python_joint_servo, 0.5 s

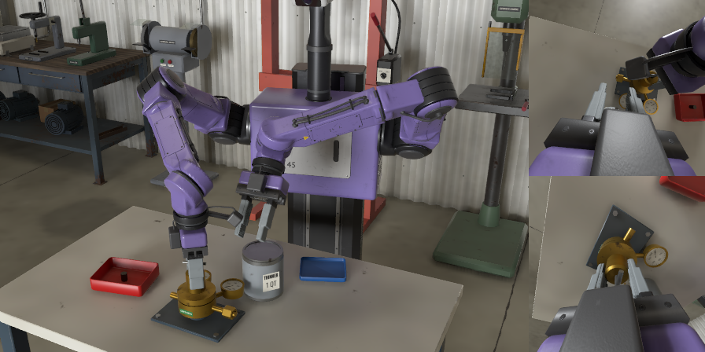R joints 127 19 40 78 -22 -82 122, 582 -156 912, 0 0 -100, -89 -45 0, 39. L joints 130 12 67 103 64 72 -115, 528 -50 998, 63 -10 -77, -16 -99 0, 38. Torso joints 655. Base. Camera 1606 274 1607, -89 -24 -39, -26 97 -2
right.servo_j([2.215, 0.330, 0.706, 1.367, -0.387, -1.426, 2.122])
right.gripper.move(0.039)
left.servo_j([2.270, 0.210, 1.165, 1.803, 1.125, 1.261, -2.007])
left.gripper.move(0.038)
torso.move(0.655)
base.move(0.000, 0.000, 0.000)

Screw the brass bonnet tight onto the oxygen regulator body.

right.servo_j([2.319, 0.182, 0.480, 1.373, -0.161, -1.298, 2.812])
right.gripper.move(0.029)
left.servo_j([2.269, 0.210, 1.165, 1.803, 1.125, 1.261, -2.006])
